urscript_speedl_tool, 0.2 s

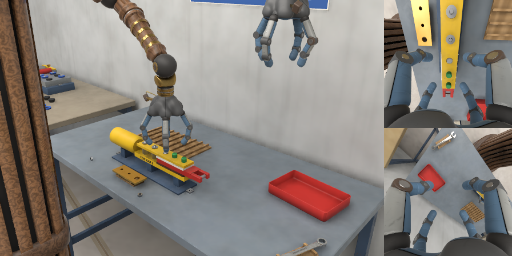R 254 211 1030, 0 100 0, -71 0 71, 102, tips 0 -61 179, 61 0 179, 0 61 179, -61 0 179. L -97 562 1236, -1 100 1, -3 -1 100, 104, tips 0 62 179, 62 0 179, 0 -62 179, -62 0 179. Base. Camera 735, 0 38 92, 100 0 0

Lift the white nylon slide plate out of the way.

speedl(in_tool([0.001, 0.003, -0.001, 0.00, 0.00, 0.00]), a=5) # right
rq_move(122) # right
set_thumb([0.000, 0.000, 0.000]) # right
set_index([0.000, 0.000, 0.000]) # right
set_middle([0.000, 0.000, 0.000]) # right
set_ring([0.000, 0.000, 0.000]) # right
speedl(in_tool([-0.012, -0.005, 0.022, 0.02, -0.01, 0.09]), a=5) # left
rq_move(119) # left
set_thumb([0.000, 0.000, 0.000]) # left
set_index([0.000, 0.000, 0.000]) # left
set_middle([0.000, 0.000, 0.000]) # left
set_ring([0.000, 0.000, 0.000]) # left
set_base([0.000, 0.000, 0.00])
